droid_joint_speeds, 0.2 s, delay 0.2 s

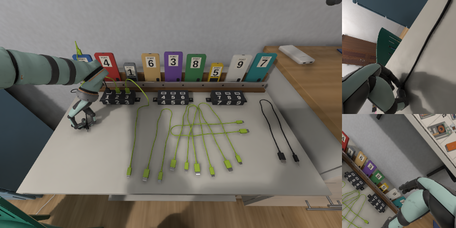R joints 141 77 -71 102 -124 122 -165, 496 -190 396, 0 0 -100, 100 0 0, 81, tips 13 -10 103, 18 89 104, 3 90 105. L joints 117 51 -127 72 -101 122 -83, 529 307 0, -36 -19 -91, 47 -88 -1, 1, tips 14 -29 91, 15 -48 91, 5 -36 62. Torso joints 119. Base. Head 0 33. Camera 239 0 433, 63 0 -77, 0 -100 0

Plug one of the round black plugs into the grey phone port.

[0.01, 0.01, 0.00, 0.01, 0.00, 0.01, 0.00, 0.00, 0.000, 0.000, 0.000, 0.000, 0.000, 0.000, 0.000, 0.000, 0.000, 0.28, 0.18, 0.02, 0.33, -0.08, -0.02, 0.28, 1.00, 0.000, 0.000, 0.005, 0.001, 0.003, 0.002, 0.000, 0.000, -0.009, 0.000, 0.000, 0.000, 0.00, 0.00, 0.00]
